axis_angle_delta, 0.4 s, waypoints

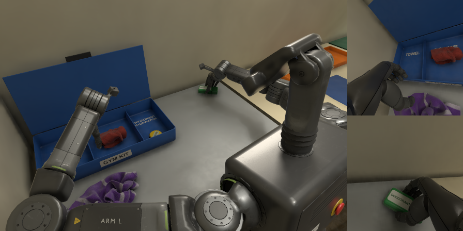R 749 -391 22, 18 20 -96, 74 -67 0, 47, tips 16 15 125, 20 77 126, 3 76 125, -13 76 121, -27 75 109. L 535 330 202, -8 -5 -100, -88 -47 9, 50, tips 15 -14 124, 21 -79 125, 4 -80 125, -12 -80 122, -28 -82 110. Base. Camera -94 411 777, 64 -43 -64, -57 -82 -3

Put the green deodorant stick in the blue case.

right position: -1.2 1.0 8.1; rotation: 0.00 -0.07 1.00 1.5; gripper: 3.2; thumb: -0.1 2.4 -0.5; index: 0.0 -1.4 -0.2; middle: 0.0 -0.7 -0.1; ring: 0.0 -0.2 -0.1; little: 0.0 -0.1 0.0
left position: 0.0 0.0 0.0; gripper: 5.1; thumb: 0.0 0.0 0.0; ring: 0.0 0.0 0.0; little: 0.0 0.1 0.0
base: 0.0 0.0 0.0
